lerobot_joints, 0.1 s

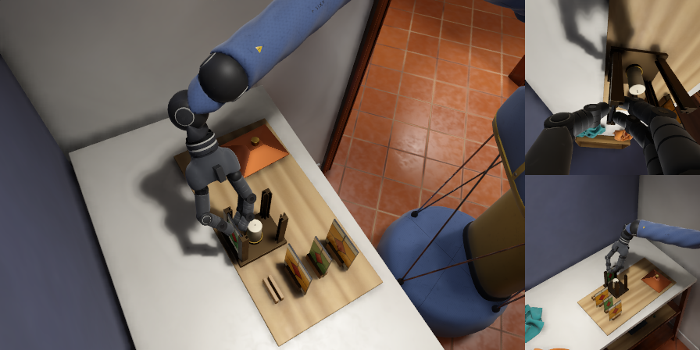R joints 110 -1 -127 60 -28 64 -33, 882 250 143, -35 48 -80, -81 -58 0, 6, tips 0 -16 176, 15 13 178, -15 11 178. Torso joints 599. Base. Camera 849 629 960, -3 -52 -85, -100 -4 5
{"j1.pos": 110.1, "j2.pos": -1.5, "j3.pos": -127.3, "j4.pos": 59.7, "j5.pos": -28.4, "j6.pos": 64.5, "j7.pos": -33.0, "grip.pos": 4, "thumb_x.pos": 0.0, "thumb_y.pos": -16.5, "thumb_z.pos": 176.3, "index_x.pos": 15.2, "index_y.pos": 13.0, "index_z.pos": 177.8, "middle_x.pos": -15.2, "middle_y.pos": 11.5, "middle_z.pos": 178.1, "t1.pos": 599.4, "forward.pos": 0.0, "left.pos": 0.0, "turn_left.pos": 0.0}

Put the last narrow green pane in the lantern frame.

{"j1.pos": 111.7, "j2.pos": -1.4, "j3.pos": -126.8, "j4.pos": 59.8, "j5.pos": -28.9, "j6.pos": 65.7, "j7.pos": -32.5, "grip.pos": 16, "thumb_x.pos": 0.0, "thumb_y.pos": -23.9, "thumb_z.pos": 176.3, "index_x.pos": 15.2, "index_y.pos": 23.3, "index_z.pos": 177.7, "middle_x.pos": -15.2, "middle_y.pos": 23.8, "middle_z.pos": 178.0, "t1.pos": 599.6, "forward.pos": 0.0, "left.pos": 0.0, "turn_left.pos": 0.0}
